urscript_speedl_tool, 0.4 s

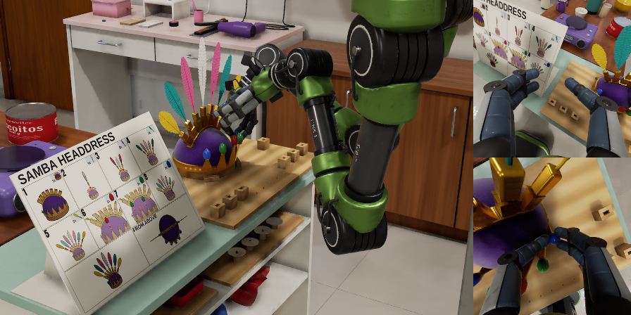R 0 716 1883, -15 94 32, 80 -8 60, 7, tips 0 -11 144, 12 12 145, -12 13 146. L -29 536 1546, -82 57 6, 7 0 100, 39, tips 0 29 145, 12 -28 146, -12 -28 146. Base. Camera 816, 0 39 92, 100 0 0

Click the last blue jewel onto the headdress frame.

speedl(in_tool([0.006, 0.002, -0.035, 0.00, 0.00, 0.00]), a=5) # right
rq_move(227) # right
set_thumb([0.000, -0.041, 0.015]) # right
set_index([0.000, 0.034, 0.010]) # right
set_middle([0.000, 0.039, 0.010]) # right
speedl(in_tool([0.000, 0.001, 0.001, 0.00, 0.00, 0.00]), a=5) # left
rq_move(176) # left
set_thumb([0.000, 0.000, 0.000]) # left
set_index([0.000, 0.000, 0.000]) # left
set_middle([0.000, 0.000, 0.000]) # left
set_base([0.000, 0.000, 0.000])
